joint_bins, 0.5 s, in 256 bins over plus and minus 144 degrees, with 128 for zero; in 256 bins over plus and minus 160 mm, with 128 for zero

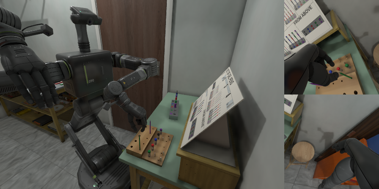R joints 109 79 -62 118 -90 99 -142, 370 -364 436, 0 0 -100, 100 0 0, 96, tips 15 -12 123, 21 106 124, 4 106 125, -13 107 122, -28 104 102. L joints 91 -2 -98 91 51 -100 114, 471 -78 172, 7 4 -100, -93 -36 -8, 7, tips 15 -31 125, 16 -63 125, 6 -43 74, -10 -40 66, -21 -39 59. Torso joints 295. Base. Camera 797 -464 589, -56 72 -42, 79 61 -2

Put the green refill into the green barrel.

128 128 128 128 128 128 128 255 128 128 128 128 128 128 128 128 128 128 128 128 128 128 128 127 128 128 128 128 128 128 20 128 128 128 128 128 128 128 128 128 128 128 128 128 128 128 128 128 128 128
